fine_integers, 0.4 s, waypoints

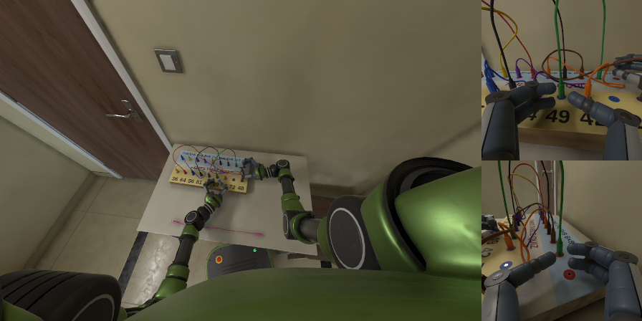R 561 -120 62, 65 75 -14, 76 -64 12, 15, tips 0 -16 130, 12 16 131, -12 15 130. L 501 32 63, 96 -26 -4, -26 -96 -12, 15, tips 0 17 130, 12 -16 131, -12 -15 131. Base. Camera 102 -16 858, 52 -12 -85, -22 -98 0
56091,-11980,6241,-18255,-9763,-16798,1467,0,-1629,12989,1151,1562,13073,-1152,1533,13045,50064,3164,6276,21535,-4216,21100,1519,0,1666,12984,1152,-1584,13082,-1151,-1542,13094,0,0,0

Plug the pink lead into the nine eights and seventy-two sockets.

46816,-22518,10223,-20061,-7889,-18103,1524,0,-1691,12895,1152,1532,13063,-1151,1550,13047,40625,5691,9612,21483,-4206,21154,1461,0,1703,12987,1151,-1466,13079,-1151,-1580,13096,-13,4,1
